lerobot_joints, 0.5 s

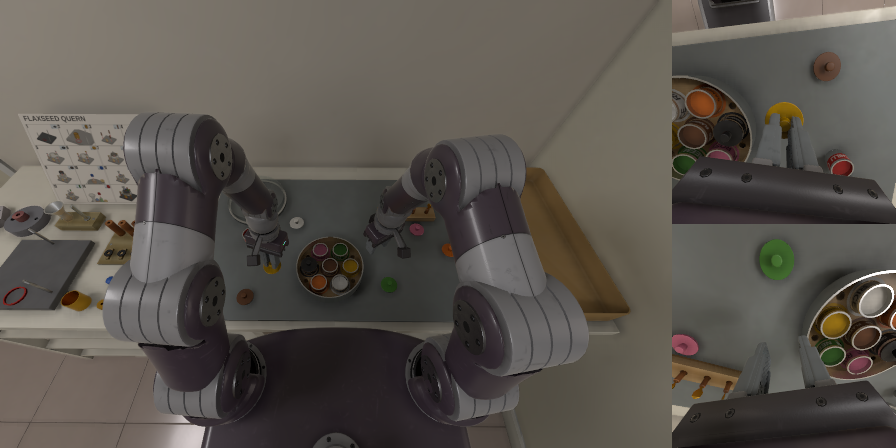R joints -9 12 45 97 9 21 -32, 412 -119 113, 9 7 -99, -54 84 1, 38. L joints -4 21 24 114 -6 28 -8, 355 178 121, -12 6 -99, 30 95 2, 13. Torso joints 726. Base. Head 0 55. Camera 14 0 791, 57 0 -82, 0 -100 0
{"right_j1.pos": -9.2, "right_j2.pos": 11.6, "right_j3.pos": 45.0, "right_j4.pos": 96.8, "right_j5.pos": 8.9, "right_j6.pos": 21.0, "right_j7.pos": -31.6, "right_grip.pos": 40, "left_j1.pos": -4.1, "left_j2.pos": 21.0, "left_j3.pos": 24.3, "left_j4.pos": 114.1, "left_j5.pos": -5.8, "left_j6.pos": 28.0, "left_j7.pos": -8.2, "left_grip.pos": 14, "t1.pos": 725.7, "forward.pos": 0.0, "left.pos": 0.0, "turn_left.pos": 0.0, "pan.pos": 0.0, "tilt.pos": 55.0}

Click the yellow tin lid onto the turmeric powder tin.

{"right_j1.pos": 9.6, "right_j2.pos": 16.7, "right_j3.pos": 42.4, "right_j4.pos": 90.8, "right_j5.pos": 5.1, "right_j6.pos": 27.8, "right_j7.pos": -48.6, "right_grip.pos": 40, "left_j1.pos": -24.1, "left_j2.pos": 27.2, "left_j3.pos": 21.4, "left_j4.pos": 105.0, "left_j5.pos": -0.5, "left_j6.pos": 34.1, "left_j7.pos": -0.1, "left_grip.pos": 0, "t1.pos": 725.7, "forward.pos": -0.1, "left.pos": 0.0, "turn_left.pos": 0.0, "pan.pos": 0.0, "tilt.pos": 54.9}
